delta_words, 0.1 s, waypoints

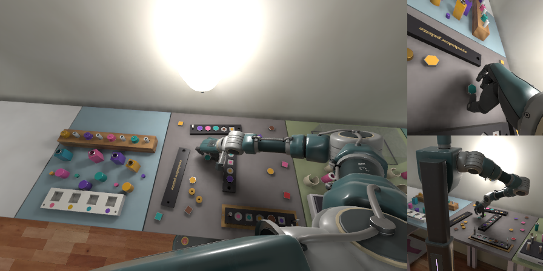R 17 729 329, 0 100 0, -89 0 46, 22, tips 16 21 106, 16 73 108, 7 44 74, -10 40 66, -22 39 59. Base. Camera 753, 0 85 52, 100 0 0

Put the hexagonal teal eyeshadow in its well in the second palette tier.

R down 2 tipaway 0 open 1i500500500m500500500r500500499l500500499 B499500500
